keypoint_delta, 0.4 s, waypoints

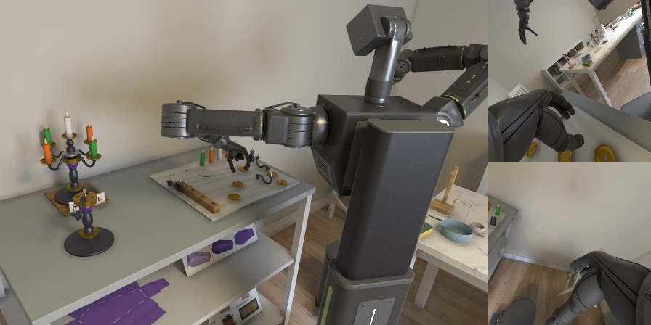R 558 359 1463, 0 100 0, -24 0 97, 81, tips 13 -10 103, 18 89 104, 3 90 105, -11 90 102, -24 88 86. L 36 591 1235, 20 98 -8, -91 16 -38, 34, tips 12 -16 105, 20 -62 105, 6 -63 105, -8 -34 56, -18 -33 50. Base. Camera 1543, 4 42 91, 100 -9 0

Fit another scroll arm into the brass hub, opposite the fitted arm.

R502500501499501499499501499 L635543631490499506489499460t500500500i500500500m500500500r500500500l500500500 B500500500
